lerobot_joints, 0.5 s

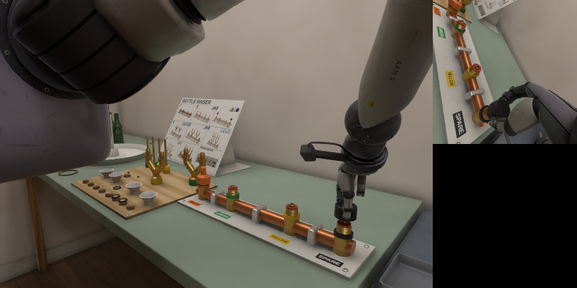R joints 136 49 7 114 55 7 -121, 477 -220 90, 0 0 -100, 90 44 0, 30, tips 13 18 104, 20 60 105, 5 60 105, -9 36 47. Torso joints 761. Base. Camera -42 -409 318, 69 70 -20, 71 -71 -1
{"j1.pos": 136.5, "j2.pos": 48.7, "j3.pos": 7.3, "j4.pos": 114.0, "j5.pos": 55.3, "j6.pos": 7.1, "j7.pos": -121.3, "grip.pos": 37, "thumb_x.pos": 12.9, "thumb_y.pos": 17.6, "thumb_z.pos": 104.3, "index_x.pos": 20.0, "index_y.pos": 59.9, "index_z.pos": 104.9, "middle_x.pos": 5.1, "middle_y.pos": 60.3, "middle_z.pos": 105.1, "ring_x.pos": -9.1, "ring_y.pos": 36.4, "ring_z.pos": 46.9, "t1.pos": 761.2, "forward.pos": 0.0, "left.pos": 0.0, "turn_left.pos": 0.0}

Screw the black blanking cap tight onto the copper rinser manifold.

{"j1.pos": 133.8, "j2.pos": 49.6, "j3.pos": 9.0, "j4.pos": 113.2, "j5.pos": 50.4, "j6.pos": 7.8, "j7.pos": -117.5, "grip.pos": 19, "thumb_x.pos": 15.2, "thumb_y.pos": 45.2, "thumb_z.pos": 95.2, "index_x.pos": 18.3, "index_y.pos": 46.2, "index_z.pos": 101.0, "middle_x.pos": 4.7, "middle_y.pos": 45.6, "middle_z.pos": 99.9, "ring_x.pos": -9.1, "ring_y.pos": 36.5, "ring_z.pos": 46.9, "t1.pos": 760.5, "forward.pos": 0.0, "left.pos": -0.1, "turn_left.pos": 0.0}
